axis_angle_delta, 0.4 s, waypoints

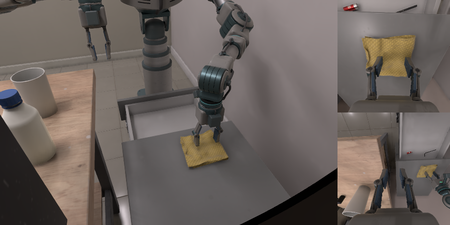R 388 -264 873, 15 -2 -99, 5 100 -1, 30. L 623 9 635, 1 -1 -100, 5 100 -1, 56. Camera 1078 -239 1139, -76 21 -61, 29 96 -3

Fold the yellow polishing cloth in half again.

right position: 0.0 0.0 0.0
left position: 0.0 -0.1 -1.9; rotation: 0.47 0.86 -0.18 0.2
